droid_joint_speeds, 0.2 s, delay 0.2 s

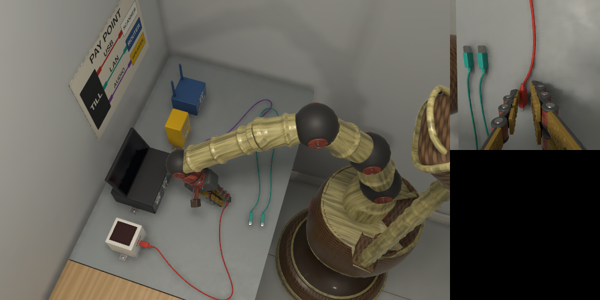R joints -25 25 14 88 2 80 93, 482 224 30, -42 -16 -89, 83 32 -45, 18. Torso joints 69. Camera 234 709 1408, 21 -42 -88, -90 -43 -1

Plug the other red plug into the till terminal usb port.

[0.01, -0.16, 0.05, 0.16, 0.01, -0.19, -0.03, 0.87, 0.000]
